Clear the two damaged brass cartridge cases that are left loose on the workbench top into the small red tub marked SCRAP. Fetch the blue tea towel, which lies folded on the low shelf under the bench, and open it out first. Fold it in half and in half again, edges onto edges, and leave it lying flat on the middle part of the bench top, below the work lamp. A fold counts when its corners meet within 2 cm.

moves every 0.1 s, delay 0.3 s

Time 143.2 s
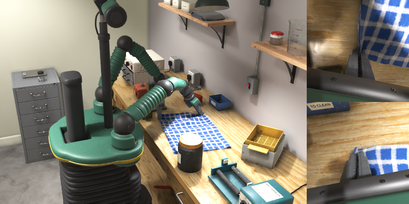C526 R579765764551583522545496411006e514685680 L510767749501600496519496402003e458640735

R499481498 L499481497
R499486498 L500486498
hold
R500497499 L500497499
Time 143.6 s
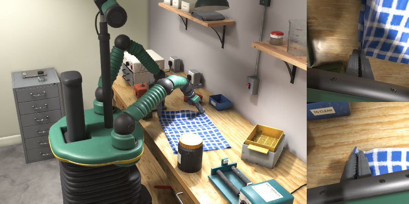C526 R579759763551583522545496411005e513682678 L510760749501600496519496402003e454638732

L499499499
hold
hold
hold
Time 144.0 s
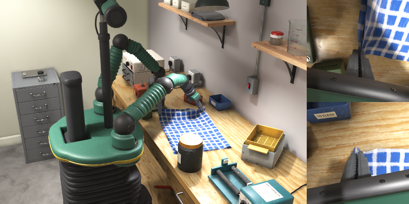C526 R579757763551584522545496411005e513681678 L510758748501600496519496402003e453637732

hold
R499492498501501501500 L500492499501500500500
R499483497502501501500 L500483498
R500469496503501501500 L499470497501500501500
